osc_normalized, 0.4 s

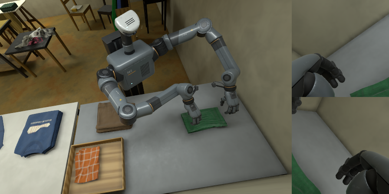R 547 110 179, -1 -1 -100, 99 -14 -1, 44, tips 17 16 123, 26 77 124, 6 77 125, -15 77 121. L 631 316 183, 2 -1 -100, -93 37 -2, 44, tips 17 -17 124, 26 -77 125, 6 -77 124, -15 -77 121. Base. Camera 720 -291 999, -50 26 -82, 58 80 -10

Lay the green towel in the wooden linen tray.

[0.031, -0.010, -0.082, 0.001, 0.013, -0.015, 0.08, 0.000, 0.000, 0.000, 0.000, 0.000, 0.000, 0.000, 0.000, 0.000, 0.000, 0.000, 0.000, 0.051, -0.023, -0.084, 0.001, 0.014, 0.000, 0.09, 0.000, 0.000, 0.000, 0.000, 0.000, 0.000, 0.000, 0.000, 0.000, 0.000, 0.000, 0.000, 0.000, 0.000, 0.000]
